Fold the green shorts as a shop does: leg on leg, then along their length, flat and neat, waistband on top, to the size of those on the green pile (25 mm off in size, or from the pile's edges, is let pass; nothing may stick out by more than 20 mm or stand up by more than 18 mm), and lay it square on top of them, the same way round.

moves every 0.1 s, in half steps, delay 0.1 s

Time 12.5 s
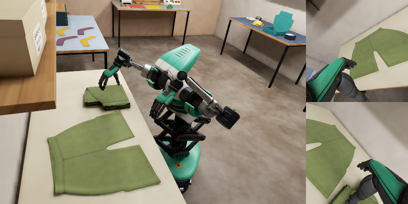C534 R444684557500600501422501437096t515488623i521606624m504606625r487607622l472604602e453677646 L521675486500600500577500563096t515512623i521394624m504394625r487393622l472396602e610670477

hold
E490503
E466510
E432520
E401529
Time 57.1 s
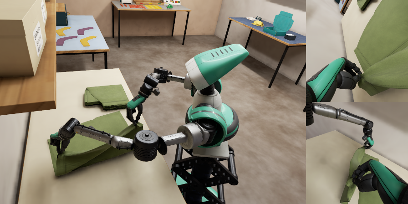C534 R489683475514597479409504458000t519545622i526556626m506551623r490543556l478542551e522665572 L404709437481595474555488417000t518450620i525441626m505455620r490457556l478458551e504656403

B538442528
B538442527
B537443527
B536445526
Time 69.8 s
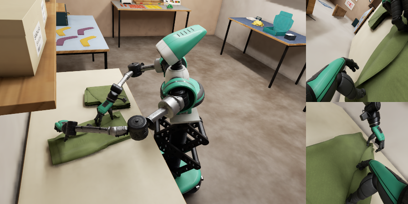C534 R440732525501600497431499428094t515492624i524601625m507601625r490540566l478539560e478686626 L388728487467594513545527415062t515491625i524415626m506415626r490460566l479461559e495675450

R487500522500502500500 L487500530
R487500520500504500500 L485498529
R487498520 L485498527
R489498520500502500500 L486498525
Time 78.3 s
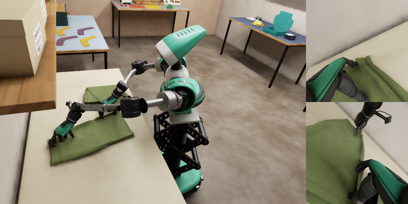C534 R442733544500600500414500449070t515504625i524589625m506589625r490540566l479539560e483687640 L390732478500600501575500566096t516510624i524398626m506396626r490460566l479461559e484654462

R501498502t500497500i500502500m500503500 L492500519
R504498501 L489500520501500502500
Rt500496500i500502500m500502500 L489498520
R502500500i500502500 L489498520i500498499
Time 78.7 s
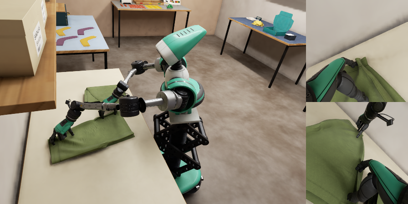C534 R443733544500600500414500449075t515502625i524592625m506592625r490540566l479539560e483687640 L388732482499600502575499566096t516510624i524398626m506396626r490460566l479461559e482655465

R503500503t500496499i500503500m500502500 L489500522502500500500
L489500522i500497499
Rt500496499i500502500m500503500 L491500521502500500500
R502500500t500496500 L491500522i500495498
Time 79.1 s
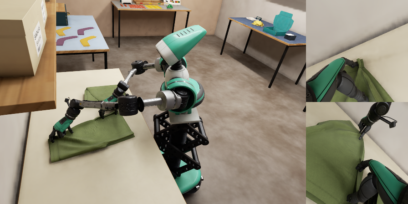C534 R443733544500600500414500449079t515499624i524594625m506594625r490540566l479539560e483687640 L386732486498600503575499566096t516510624i523400626m506396626r490460566l479461559e480657469

R504500501t500496500i500502500 L489500522502500500500
R503500503t500496500m500502500 L489500522e493498523
Rt500496500i500503500m500502500 L489500520501500502500
R503498503i500502500 L491498521
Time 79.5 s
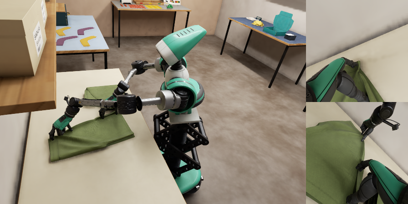C534 R444733545500600500414500449085t515496624i524596625m506596625r490540566l479539560e483687641 L383732491498600504575498566096t516510624i523398626m506396626r490460566l479461559e478657473

Rt500496499i500502500m500503500 L492500519i501497499m500500499
R502500500 L492500519502500500500i501498499
R502500500t500495499i500502500m500504500 L492500515
R504500501 L492500515
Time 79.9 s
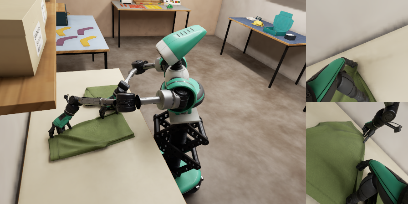C534 R444733545500600500414500449090t515494624i524599625m506598625r490540566l479539560e484687641 L381732496497600505575499567096t515510624i523399626m506396625r490460566l479461559e477658477

Rt500496499i500502500 L493498513m500500501
R503500503m500502500 L493498513i500496499
Rt500501500m500501500 L495500511502500500500
R502498500t500502501
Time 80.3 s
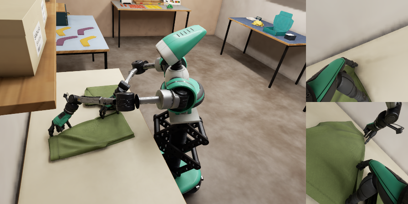C534 R444733545500600500414500449096t515490624i524601625m506601625r490540566l479539560e484687642 L380732498497600505575499566096t515510624i524401626m506396625r490460566l479461559e476659480

L500500500
hold
hold
R500494500 L500492500m500501500
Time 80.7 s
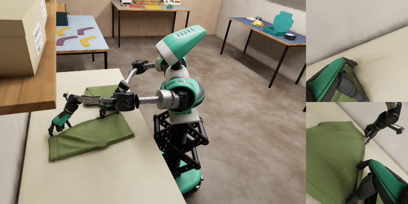C534 R445733545500600500414500449095t515492624i524601625m506602625r490540566l479539560e484687642 L379732499497600506575498566096t515510624i524397625m506396626r490460566l479461559e476660481

R500490500 L500484500
R500486500 L502480500
R500484500m500499500 L504480499t500499500i500501500
R500482500 L504478499501502502500
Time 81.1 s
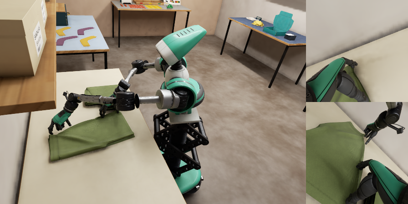C534 R445731545500600500414500449095t515492624i524601625m506602625r490540566l479539560e484686642 L379729499497600506575498566096t515510624i524397625m506397626r490460566l479461559e476659480

R500482500 L504476499m500501500
R499482498t500501500 L506478501502502500500
R497484497 L506478499m500501500
R497486497 L511482498502502500500
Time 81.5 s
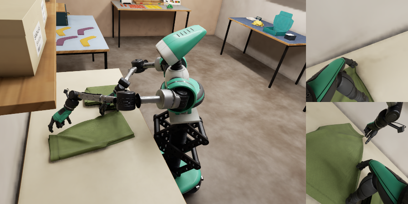C534 R444727545500600500414500449094t515492624i524601625m506601625r490540566l479539560e483685642 L380725499496600507575498566096t516509624i524398625m506397625r490460566l479461559e477656477

R497488497i500499500 L515484495502504500500t499499500i500501500
R495488497500502500500 L523486489501504502500e516478465
R493488494m500499500 L531486483503504503500i500501500m500501499e523476454
R492488492 L542486477503506503500m500501500e530478443
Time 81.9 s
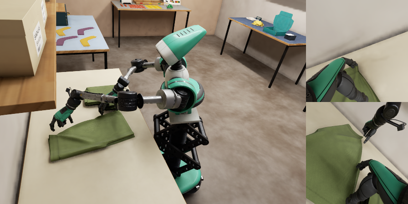C534 R443725544500600500414500449093t515493624i524600625m506601625r490540566l479539560e482684641 L384722498495599509577498564095t515508624i524399625m506398625r490460566l479461559e479652471

R492490492500502500500 L547488476504506501500m500501500e534482442
R495494495 L530492484502504500500
R499498498 L512498494
hold
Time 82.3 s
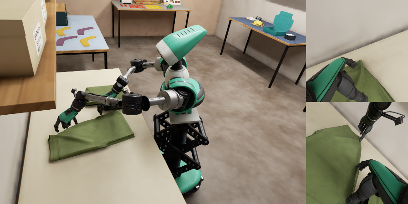C534 R442723543500600500413500450093t515493624i524600625m506600625r490540566l479539560e481683639 L392720494494599511579498561094t515507624i523399625m506399625r490460566l479461559e485648461

hold
R493494494t500501500 L526494486502504500500t500499500i500501500m500501500
R489492487500502500500m500499500 L556490470503508503500
R486490482i500499500 L569488461505508505500
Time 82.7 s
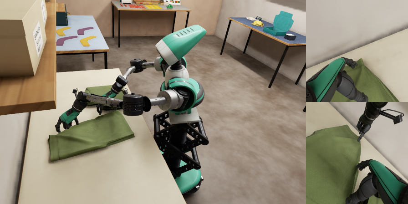C534 R440722542500600500413500450092t515493624i524600625m506600625r490540566l479539560e480683638 L395719492494599512580498559093t515507624i523400625m506399625r490460566l479461559e487648458

R483492484500504500500t500501500 L570492463505508503500t500499500i500501500m500501500e565496433
R481494485 L569494469503510503500e565496441
R481496485500502500500m500499500 L566496474503510503500m500501500
R481496485500504502500 L561496477504508501500
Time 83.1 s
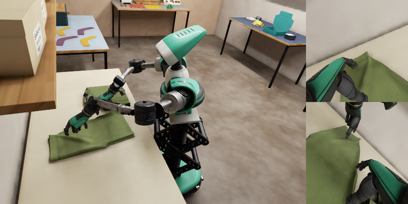C534 R437721539500600500412500452090t515495624i524599625m506600625r490540566l479539560e478682634 L410717485491598515584499554090t515506624i523401625m506400625r490460566l479461559e501647443

R483498484i500499500 L554498480502508500500t500499500m500501500
R483500484500502500500 L550500487501508502500
R481500483500502500500t500501500m500499500 L547502491501508502500i500501500m500501500
R481498483 L543504492502508500500
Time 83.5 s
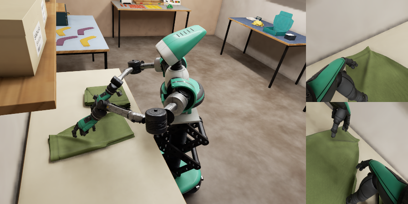C534 R433721536500600500411500454089t515495624i524598625m506599625r490540566l479539560e477681629 L421717481491598518587500549089t515505624i523401625m506401625r490460566l479461559e514650434

R484500482500502500500 L543506494502506500500m500501500
R481500483502504500500 L540506495501506502500
R481500483i500499500 L540506497501506502500t500499500
R483500484500502502500 L538508496501506502500
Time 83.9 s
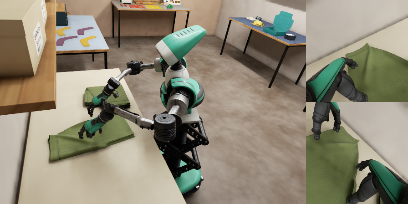C534 R428721532500600501410501456087t515496624i524598625m506598625r490540566l479539560e475681624 L431718480490598519590501544088t515505624i523402625m506402625r490460566l479461559e524654430

R483502484500502502500t500501500m500499500 L535508498502506500500i500501500m500501500
R483502486 L531508501502506500500
R485500486 L528508502500506500500
R487502487500502500500 L526508502500504502500
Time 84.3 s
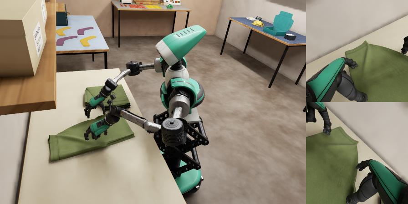C534 R425721528500600501410500457086t515497624i524597625m506597625r490540566l479539560e474680620 L438720480489597521592501540086t515504624i523403625m506403625r490460566l479461559e532658427

R487502487 L524508502500504502500
R488502489501502502500 L520508503
R490500489 L516506502502502500500
L510504500502502500500
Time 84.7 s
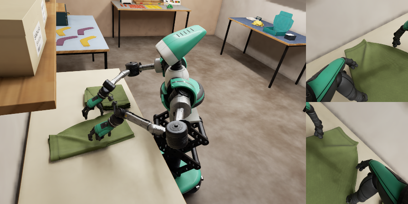C534 R422722526499600502409500458086t515497624i524597625m506597625r490540566l479539560e474680616 L443722480489597521593502538086t515504624i523403625m506403625r490460566l479461559e538660427

hold
hold
hold
R500504500 L500502502
R500508500 L500506500
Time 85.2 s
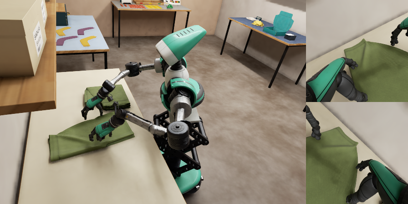C534 R421722525499600502409500458086t515497624i524597625m506597625r490540566l479539560e474680615 L444722480489597522593502537086t515504624i523403625m506403625r490460566l479461559e539661426

R500510500499500498500 L500510500
R500512500 L501512502500498500500
R500514500498498500500 L501514502
R502516500 L500514500
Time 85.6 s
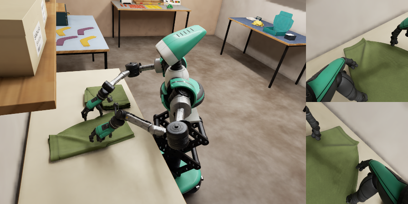C534 R421724525500600501409500458086t515497624i524597625m506597625r490540566l479539560e474680615 L444725481489597522593502538086t515504624i523403625m506403625r490460566l479461559e538661426

R502516500 L498516500
R500516500498498500500 L500516502502498500500
R500516500 L500516502
R500516500 L500516502
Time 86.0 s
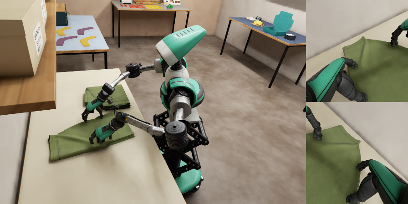C534 R421728525500600500410500457086t515497624i524597625m506597625r490540566l479539560e474682615 L444728481489597522592502539086t515504624i523403625m506403625r490460566l479461559e537661427

R500516500 L500516502500498500500
R500516500498498500500 L500516502
R502514500 L500514502
R501512502 L500512502
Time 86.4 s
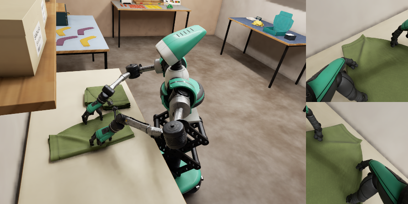C534 R421732525500600499410500456086t515497624i524597625m506597625r490540566l479539560e475684616 L443732481488597523592502539086t515504624i523403625m506403625r490460566l479461559e535661427

R500510500 L500510500502498500500
R500508500 L500508500
R500504500499498498500
hold
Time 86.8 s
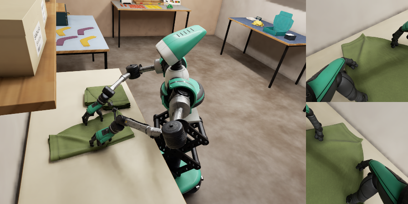C534 R422734525500600499410500455086t515497624i524597625m506597625r490540566l479539560e475685616 L443733481488596523592502540086t515504624i523403625m506403625r490460566l479461559e534661427

R500502500500500500500t499500500
R500502500m500499501 Lt500499501
hold
Lm501501500
